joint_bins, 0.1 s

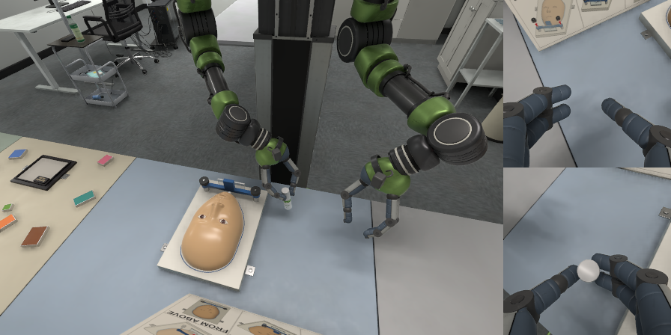R joints -36 -19 91 67 -50 39, 328 71 896, 49 47 -74, 60 -79 -11, 12, tips 0 -15 144, 12 13 146, -12 15 146. L joints 29 -15 102 44 -104 20, 411 246 948, 53 -22 -82, -51 -86 -10, 33, tips 0 25 145, 12 -25 146, -12 -25 146. Torso joints 822. Base. Camera 736 121 1425, -65 -23 -72, -28 96 -5

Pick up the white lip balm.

147 134 129 140 104 145 1 128 128 128 128 128 128 128 128 128 112 122 140 108 136 117 73 128 128 128 128 128 128 128 128 128 128 128 128 128
